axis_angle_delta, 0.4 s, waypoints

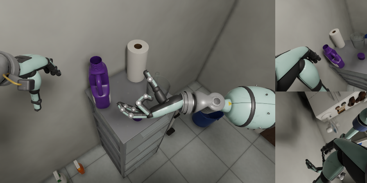R 408 284 423, 40 86 31, -74 51 -44, 96, tips 15 -12 123, 24 105 124, 6 106 125, -10 40 66. L 360 514 438, 0 0 -100, -100 0 0, 96, tips 15 12 123, 21 -106 124, 4 -106 125, -13 -107 122. Camera 102 260 838, 59 2 -81, 13 -99 6

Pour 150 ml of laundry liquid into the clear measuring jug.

right position: 3.6 2.4 -11.0; rotation: 0.00 0.91 -0.42 44.2; thumb: 0.0 0.0 0.0; index: -0.1 0.0 0.0; middle: 0.0 0.0 0.0; ring: 0.0 0.0 0.0
left position: 0.0 0.0 0.0; rotation: -0.52 -0.79 0.33 0.1
